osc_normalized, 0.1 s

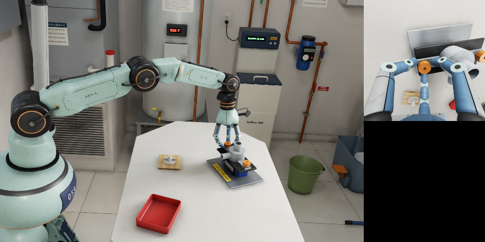R 652 254 91, 10 -14 -99, -19 -98 12, 33, tips 0 -25 147, 21 12 147, -21 13 147. Base. Camera 474 -980 807, -1 89 -45, 100 4 5

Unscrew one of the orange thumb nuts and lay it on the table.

[0.000, 0.000, 0.000, 0.000, 0.000, 0.000, 0.53, 0.000, 0.000, 0.000, 0.000, 0.000, 0.000, 0.000, 0.000, 0.000, 0.000, 0.000, 0.000]
